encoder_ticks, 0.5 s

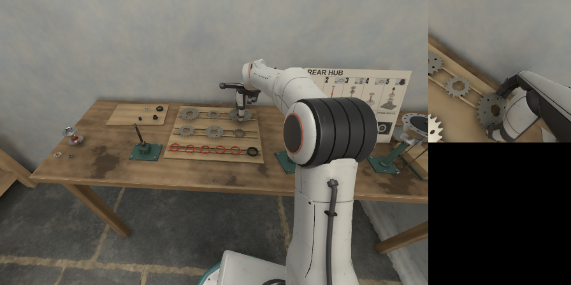R joints -18 30 80 -18 38 3, 768 238 48, 0 0 -100, 98 19 0, 88, tips 21 13 177, 34 121 178, 9 124 178, -14 60 81, -31 59 73. Torso joints 357. Base. Camera 20 178 604, 67 17 -73, 25 -97 0
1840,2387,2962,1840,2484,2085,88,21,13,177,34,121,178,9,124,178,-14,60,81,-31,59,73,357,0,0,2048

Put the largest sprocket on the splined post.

1891,2245,3080,1915,2506,1956,73,22,32,176,33,114,178,9,114,177,-15,61,80,-30,59,72,357,0,0,2048
